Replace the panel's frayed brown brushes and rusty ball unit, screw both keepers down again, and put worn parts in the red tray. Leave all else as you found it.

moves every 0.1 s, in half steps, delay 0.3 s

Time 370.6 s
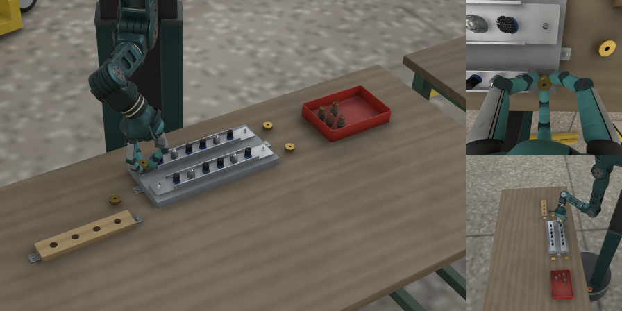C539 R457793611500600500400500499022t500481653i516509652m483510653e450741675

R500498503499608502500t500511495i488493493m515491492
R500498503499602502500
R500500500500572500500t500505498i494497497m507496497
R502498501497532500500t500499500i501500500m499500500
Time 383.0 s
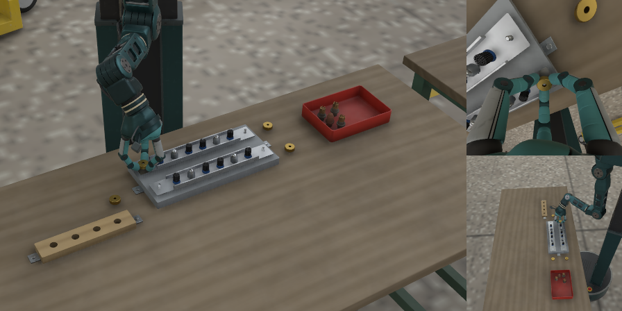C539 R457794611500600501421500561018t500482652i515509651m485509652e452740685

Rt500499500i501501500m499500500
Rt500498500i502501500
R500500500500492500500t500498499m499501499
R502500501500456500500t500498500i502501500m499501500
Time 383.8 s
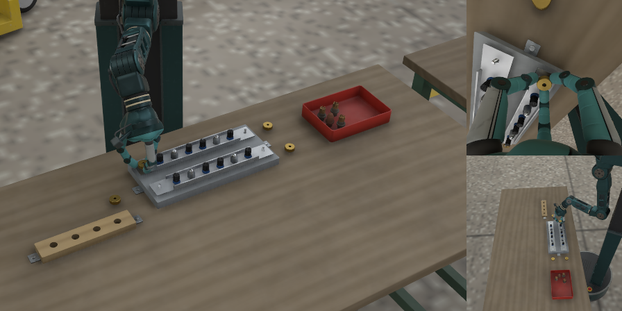C539 R457794611500600500445500584024t500479652i517510652m482510652e450739692

R498500499501386498500t500501500i500500501m501500500
R498500499500422500500t500504500i497498500m503498500
R500500500500466500500
Rt500504500i496497500m504498500
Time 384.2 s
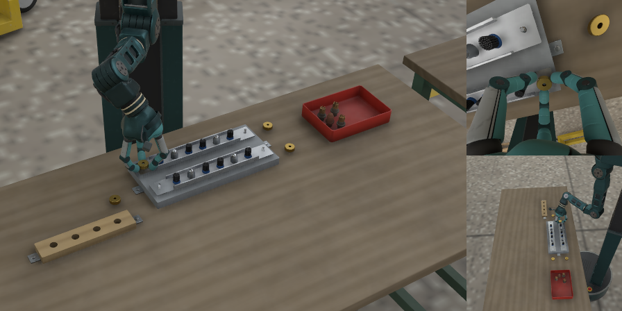C539 R457794611500600500402500519028t500477652i519511652m481511652e451740681

Rt500504500i496498500m501499500
Rt500502499i496498498m503498498
R500500500500504500500t500510495i486492492m513492493
R500500500500538500500t500514492i481489488m519489489
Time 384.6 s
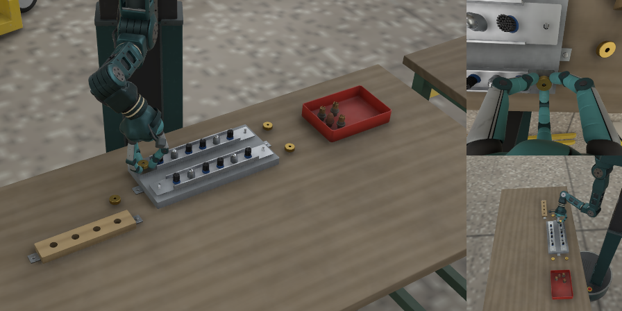C539 R457794611500600500400500494022t500481652i517510652m483510652e450741675

R500500500500582500500
R500498500500608500500
R502498501500614500500t500514493
R502498501500610500500t500515492i481489488m519489488
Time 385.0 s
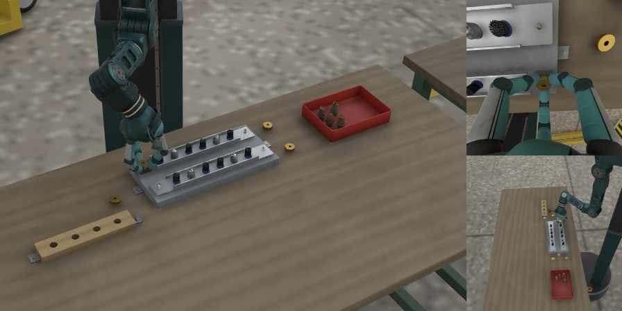C539 R457794611500600500401500512018t500482652i515508652m484509652e450741677

R500498500499604502500t500517491i479488486m522487486
R500498500499580502500t500519490i476486484m524486484
R501498498497542500500
R498498499m523487485
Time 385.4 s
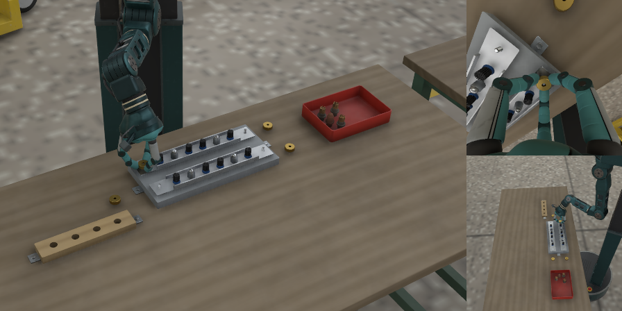C539 R457794611500600501439499579018t500482651i514508651m485509651e451739689

hold
hold
Rt500509496i487492493m512493494
R497498500500502500500t500499500i499500500m501500500
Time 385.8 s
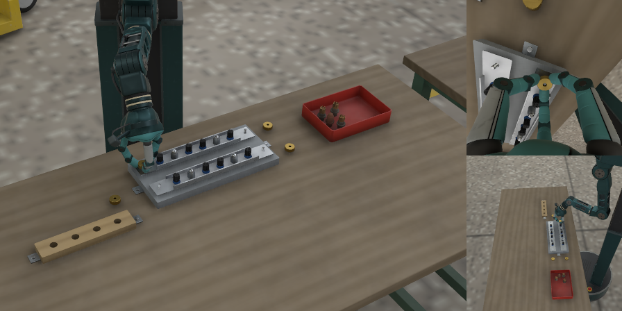C539 R457794611500600500462500593018t500483651i515509652m485508651e450739693

R497498500500504500500i501500500m499500500
R497500500500498500500t500499500i501501500m499501500
R499502502502462501500t500499499i502501499m499500499
R499500502502424501500t500498499m499501499
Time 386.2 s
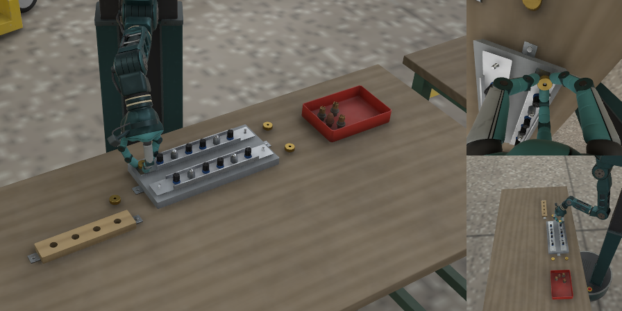C539 R457794611500600500463500593020t500482652i516509652m484509652e450738693

R500500500500398500500i502501500
R500500497500388497500t500499500
R500500497500386497500
R500500497501386498500t500498501m498501501
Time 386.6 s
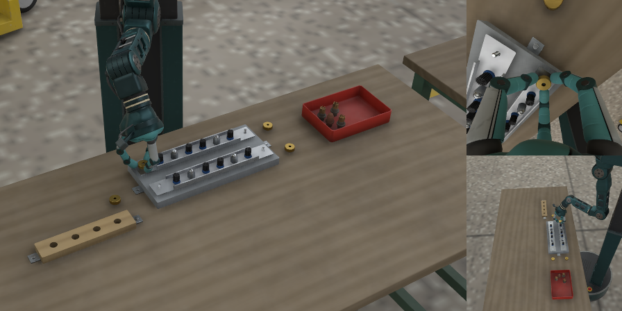C539 R457794611499600501433499575025t500479651i518510652m483510651e451739691

R500500500500416500500t500502501i497498500m502499501
R500500500500460500500
Rt500504501
Rt500504500i496498500m504498500
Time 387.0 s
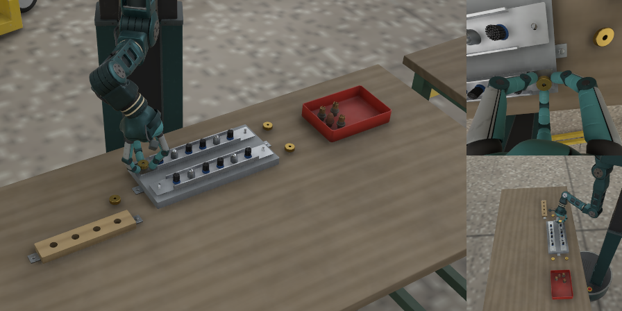C539 R457794611500600500401500512026t500478651i519511652m482511651e451741678

Rt500501500i499500500m501499500
R500500500502502501500t500508496i489493494m511494494
R500500500502534501500t500516491i479488487m520488487
R500500500500578500500t500521488i474485482m525485482
